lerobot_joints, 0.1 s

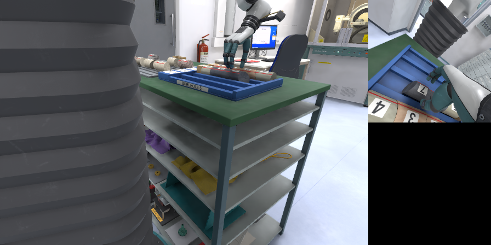R joints -7 73 79 108 -102 -122, 237 -533 955, -3 7 -100, -37 93 7, 52, tips 15 12 124, 24 79 126, 6 80 125, -10 41 63, -21 39 58. Torso joints 453. Base. Camera -456 -149 1060, 88 -23 -41, -25 -97 1
{"j1.pos": -7.4, "j2.pos": 72.6, "j3.pos": 78.5, "j4.pos": 108.4, "j5.pos": -102.3, "j6.pos": -122.5, "grip.pos": 54, "thumb_x.pos": 15.2, "thumb_y.pos": 12.4, "thumb_z.pos": 124.4, "index_x.pos": 23.6, "index_y.pos": 79.3, "index_z.pos": 125.6, "middle_x.pos": 6.3, "middle_y.pos": 79.7, "middle_z.pos": 125.4, "ring_x.pos": -9.9, "ring_y.pos": 41.5, "ring_z.pos": 63.4, "little_x.pos": -21.2, "little_y.pos": 39.1, "little_z.pos": 58.3, "t1.pos": 453.4, "forward.pos": 0.0, "left.pos": 0.0, "turn_left.pos": 0.0}

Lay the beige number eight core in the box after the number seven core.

{"j1.pos": -3.2, "j2.pos": 72.3, "j3.pos": 81.8, "j4.pos": 110.8, "j5.pos": -96.9, "j6.pos": -107.7, "grip.pos": 53, "thumb_x.pos": 15.1, "thumb_y.pos": 13.6, "thumb_z.pos": 124.4, "index_x.pos": 23.6, "index_y.pos": 79.1, "index_z.pos": 125.6, "middle_x.pos": 6.3, "middle_y.pos": 79.2, "middle_z.pos": 125.3, "ring_x.pos": -9.9, "ring_y.pos": 41.2, "ring_z.pos": 64.8, "little_x.pos": -20.8, "little_y.pos": 39.1, "little_z.pos": 58.7, "t1.pos": 453.4, "forward.pos": 0.0, "left.pos": 0.0, "turn_left.pos": 0.0}
